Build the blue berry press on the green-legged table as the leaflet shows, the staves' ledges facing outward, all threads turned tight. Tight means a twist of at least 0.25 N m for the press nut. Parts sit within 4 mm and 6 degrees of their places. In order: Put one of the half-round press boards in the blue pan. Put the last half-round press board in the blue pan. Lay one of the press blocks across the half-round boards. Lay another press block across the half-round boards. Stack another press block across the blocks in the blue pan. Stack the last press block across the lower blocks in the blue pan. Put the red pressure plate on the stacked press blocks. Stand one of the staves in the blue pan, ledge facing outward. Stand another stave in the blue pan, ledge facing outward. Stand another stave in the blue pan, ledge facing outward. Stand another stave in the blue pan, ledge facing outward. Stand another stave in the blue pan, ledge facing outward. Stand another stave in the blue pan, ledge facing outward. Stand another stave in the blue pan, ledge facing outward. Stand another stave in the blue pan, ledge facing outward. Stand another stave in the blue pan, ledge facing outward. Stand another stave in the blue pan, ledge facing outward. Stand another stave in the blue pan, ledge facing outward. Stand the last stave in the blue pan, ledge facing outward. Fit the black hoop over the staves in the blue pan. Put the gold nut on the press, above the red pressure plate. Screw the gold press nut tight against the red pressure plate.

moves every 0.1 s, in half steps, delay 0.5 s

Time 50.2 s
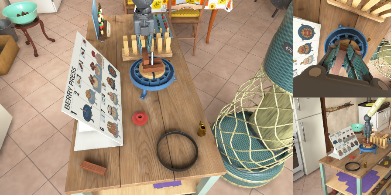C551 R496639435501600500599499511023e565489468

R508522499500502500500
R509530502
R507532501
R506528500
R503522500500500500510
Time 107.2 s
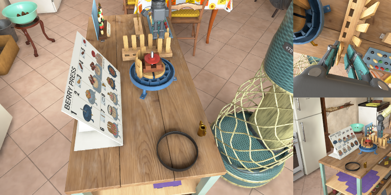C551 R512648476501600500489500599025e576513543

R502530501e484514500
R500528500
R500520500
R501512498
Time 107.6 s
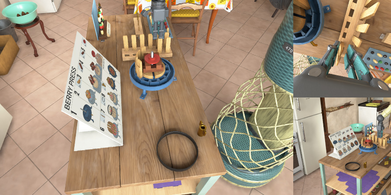C551 R512648476501600500488500599025e575513543

R501504498
hold
hold
R500500500499500502475
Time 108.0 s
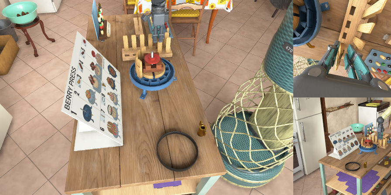C551 R512654476501600500488500599025e572515542

hold
R501498498
hold
hold
hold
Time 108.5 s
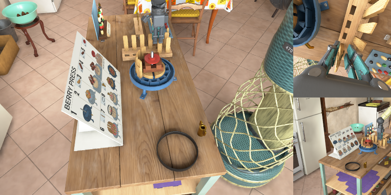C551 R512655476501600500488500599025e571516542

hold
hold
R501482498
R501460498e522488508
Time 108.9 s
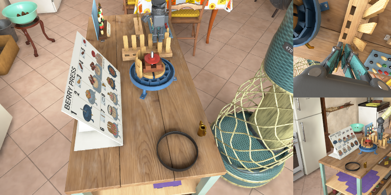C551 R512655476501600500488500599008e571516542

R501426496501496498500e538480517
R500400487501486498500e545476518
R496394462502460501500e532482512
R491404437502434501500e507496501
R488426419501414498500e481506489
R484444410500404497500e463512479
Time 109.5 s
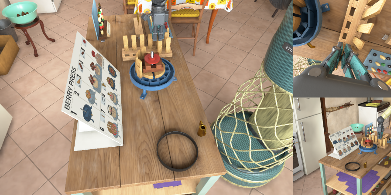C551 R512651476500600500488500599008e574514543

R484452408498400499500e455514472
R487454407500400500500e453514468
R487454407500400500500e453512463
R487454407498400499500e454510458
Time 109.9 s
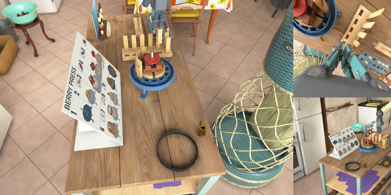C551 R511630469500600500462500592008e580511545

R485454406498400499500e455508454
R486454409497402500500e455508451
R486454409498402499500e456508450
R488458409500402500500e454510445
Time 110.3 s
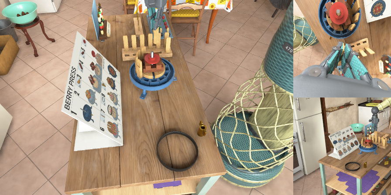C551 R508619450501600501410500543008e572513539

R488476409500402500500e453516441
R488500416498408499500e451522443
R490548444498436499500e455530457
R494592474499468502500e461536475
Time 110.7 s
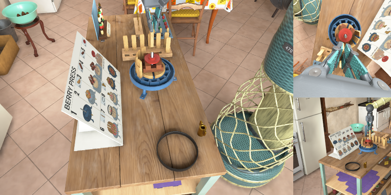C551 R504609431501600501404501471008e562514529

R498612493e466540487
R500608500e471538491
R502588501
R502562501500500500500
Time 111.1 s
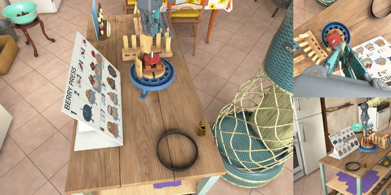C551 R501604412501600501447502415008e551517516

R502536501
R502520501
R500510500
R501506498
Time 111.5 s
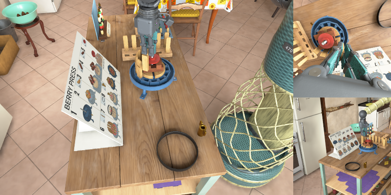C551 R500625408501600501460501408008e543525511

hold
hold
R500498500
hold
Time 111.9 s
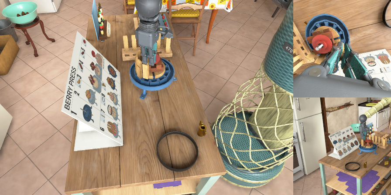C551 R501634408501600501460501408008e541528510

R500500500
R500504500
R500506500
R500508500498500499500
R500510500
R500510500
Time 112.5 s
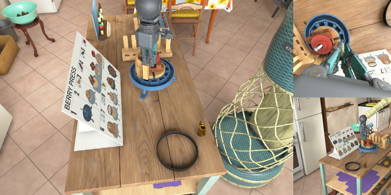C551 R501635408501600501460501408008e541528510

R500510500
R503508500
R503508500
R500510500e496508502
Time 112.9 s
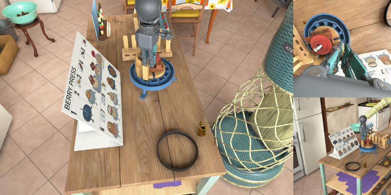C551 R500637408501600500460501408008e540529510

R501510498e494510500
R501510498
R501510498
R501508498
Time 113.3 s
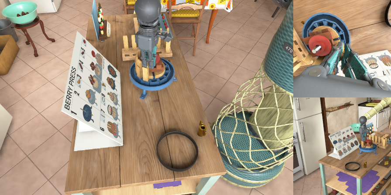C551 R500639408502600500460501408008e540530509

R500508500
hold
hold
R500502500500500500510
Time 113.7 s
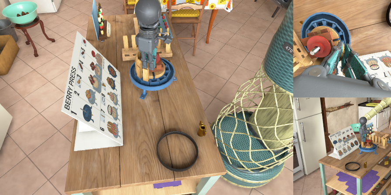C551 R500641408502600500460501408008e539531509

R500502500500500500507
hold
hold
R501496498
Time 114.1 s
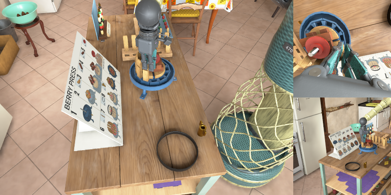C551 R501642408502600500460501408008e539532509

R501484498
R502464501500502500500
R505434510500512500500e524474521
R510418525500528500500e537464534
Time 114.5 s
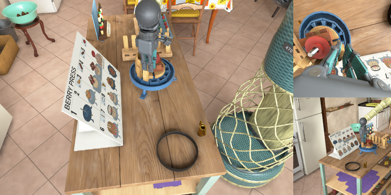C551 R500643409502600500460501408015e538532509

R518438552502556501500e545464549
R525474576502582501500e550470561
R527502589500594500500e552478565
R527514589500594500500e550480561
